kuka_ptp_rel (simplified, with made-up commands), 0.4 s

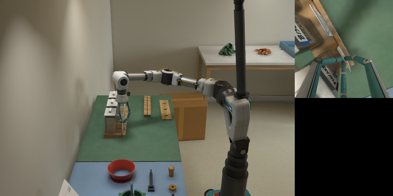R joints 101 42 -82 61 -92 98 86, 701 -291 84, 2 2 -100, -39 92 1, 0, tips 0 -6 198, 6 3 199, -5 2 199. Torso joints 237. Base. Camera 808 1618 1156, -13 -89 -43, -99 14 0

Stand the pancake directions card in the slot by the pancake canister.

PTP_REL {A1 -0.57, A2 0.80, A3 0.02, A4 2.11, A5 -0.94, A6 -1.91, A7 1.10}
GRIP(1.4)
